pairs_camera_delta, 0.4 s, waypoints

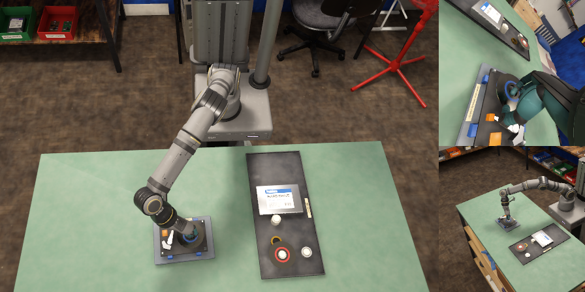R -110 270 1156, -11 48 87, 92 39 -10, 17, tips 13 16 91, 15 52 92, 5 38 54. Base. Camera 1190, 3 -50 -87

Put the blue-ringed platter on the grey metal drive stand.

position x=+0 y=+1 z=+2 rotation rx=+0.0 ry=-0.1 rz=+0.0 grip=-3 thumb thumb_x=+0 thumb_y=+1 thumb_z=+0 index index_x=+0 index_y=-1 index_z=+0 middle middle_x=+0 middle_y=+0 middle_z=+0 | base forward=+0 left=+0 turn_left=+0.0
